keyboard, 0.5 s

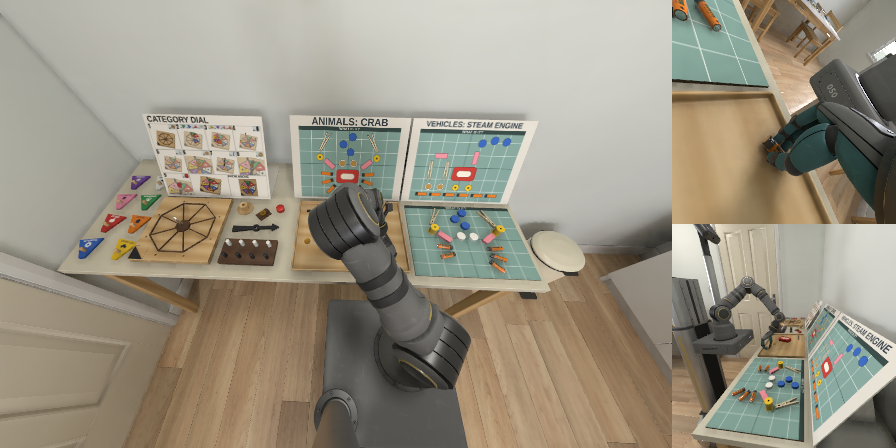R 159 676 319, 0 100 0, 49 0 -87, 10, tips 13 28 104, 18 51 105, 4 50 105. Base. Camera 700, 0 83 56, 100 0 0

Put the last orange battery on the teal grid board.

> d89 r34 s6 q5 x10 thumb 0 2 0 index 0 -2 0 middle 0 -1 0
